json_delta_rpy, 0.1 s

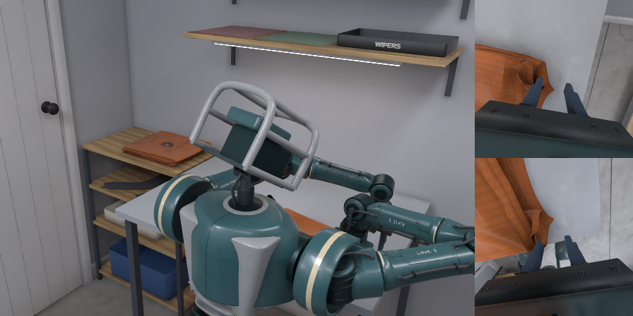R 272 -143 849, -11 8 -99, 0 -100 -8, 42. L 481 -141 849, 17 7 -98, 0 -100 -7, 42. Base. Camera -688 -550 1601, 72 58 -38, 63 -77 2

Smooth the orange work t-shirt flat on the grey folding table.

{"right": {"position": {"x": 0.3, "y": 0.6, "z": 9.4}, "rotation": {"roll": -1.3, "pitch": -0.6, "yaw": 0.3}, "grip": 0.43}, "left": {"position": {"x": -0.1, "y": -0.1, "z": 9.6}, "rotation": {"roll": -1.6, "pitch": 0.2, "yaw": -0.2}, "grip": 0.43}}
